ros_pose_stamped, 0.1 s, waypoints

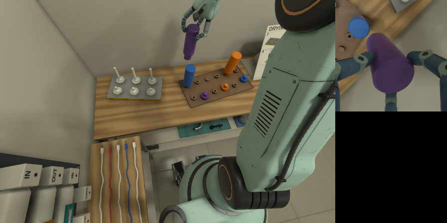R 548 -49 1137, 22 22 -95, 94 20 27, 50, tips 0 -34 146, 29 16 146, -28 16 147. Base. Head -14 64. Camera 32 195 1507, 42 -11 -90, -25 -97 0
pose: {position: {x: 0.5479, y: -0.0487, z: 1.1374}, orientation: {x: 0.611, y: 0.775, z: 0.158, w: 0.018}}
gripper: {position: 0.0504}
thumb: {thumb_x: 0.0000, thumb_y: -0.0338, thumb_z: 0.1463}
index: {index_x: 0.0289, index_y: 0.0163, index_z: 0.1461}
middle: {middle_x: -0.0284, middle_y: 0.0162, middle_z: 0.1466}
base: {forward: 0.0000, left: 0.0000, turn_left: 0.000}
head: {pan: -0.251, tilt: 1.119}

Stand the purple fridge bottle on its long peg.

pose: {position: {x: 0.5630, y: 0.0052, z: 1.1433}, orientation: {x: 0.612, y: 0.775, z: 0.160, w: 0.017}}
gripper: {position: 0.0360}
thumb: {thumb_x: 0.0000, thumb_y: -0.0176, thumb_z: 0.1408}
index: {index_x: 0.0082, index_y: 0.0049, index_z: 0.1377}
middle: {middle_x: -0.0071, middle_y: 0.0039, middle_z: 0.1372}
head: {pan: -0.249, tilt: 1.109}
